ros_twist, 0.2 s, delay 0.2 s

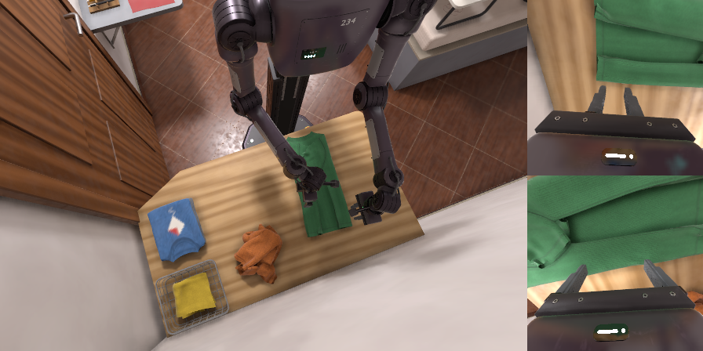R 415 -51 48, 0 1 -100, 99 -14 0, 105. L 540 115 81, 0 -14 -99, -100 0 0, 33. Base. Camera 607 -276 1159, -25 7 -96, 21 98 1

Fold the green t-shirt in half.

right_twist: {linear: {x: 0.172, y: -0.025, z: 0.019}, angular: {x: 0.22, y: -0.05, z: 0.27}}
right_gripper: {position: 0.097}
left_twist: {linear: {x: 0.036, y: -0.027, z: -0.029}, angular: {x: 0.03, y: -0.02, z: 0.04}}
left_gripper: {position: 0.033}
cmd_vel: {linear: {x: 0.000, y: 0.000}, angular: {z: 0.00}}
